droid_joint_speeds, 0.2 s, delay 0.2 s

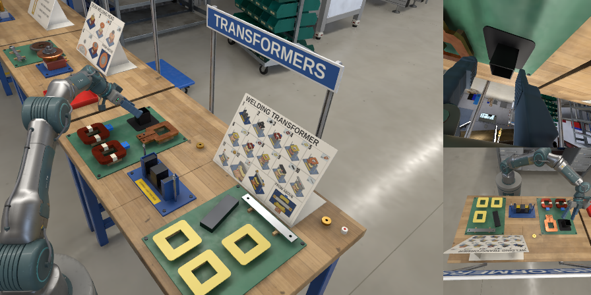R joints -55 53 54 -40 53 72, 600 602 75, 64 3 -77, -5 100 0, 70. Torso joints 35. Base. Camera 124 -666 929, 48 61 -63, 81 -59 4

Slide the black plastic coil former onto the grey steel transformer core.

[0.07, 0.22, -0.22, 0.02, -0.04, -0.07, 0.22, 0.000, 0.000, 0.000, 0.00]
